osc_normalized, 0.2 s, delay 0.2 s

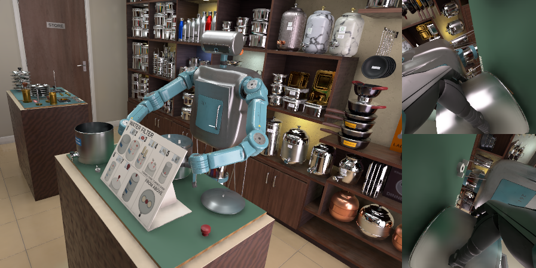R 433 16 100, -9 91 -40, -99 -10 -3, 73, tips 16 -13 122, 15 108 123, 6 43 75. L 416 167 98, 13 -92 -38, 99 13 2, 74, tips 15 13 123, 15 -108 123, 6 -44 74. Base. Camera 1113 1014 632, -64 -69 -34, -75 66 7

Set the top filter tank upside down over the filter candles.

[0.000, 0.000, 0.000, 0.000, 0.000, 0.000, -0.22, 0.000, 0.000, 0.000, 0.006, 0.006, 0.000, 0.000, 0.000, 0.000, 0.000, 0.000, -0.003, 0.000, 0.000, 0.000, -0.23, 0.000, 0.000, 0.000, 0.000, 0.000, 0.000, 0.000, 0.000, 0.000, 0.000, 0.000, 0.000]
